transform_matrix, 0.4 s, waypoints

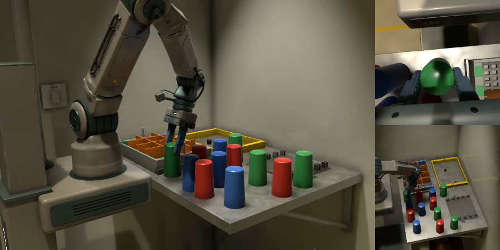R 281 -60 104, -34 0 -94, -1 100 0, 47. Base. Camera -288 -1002 413, 54 81 -21, 83 -56 -3
matrix: -0.941 -0.005 -0.337 0.281 -0.006 1.000 0.001 -0.060 0.337 0.003 -0.941 0.104; gripper: 0.047
base: 0.000 0.000 0.000

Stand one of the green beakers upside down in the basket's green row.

matrix: -0.941 -0.005 -0.338 0.283 -0.005 1.000 0.000 -0.028 0.338 0.002 -0.941 0.168; gripper: 0.045
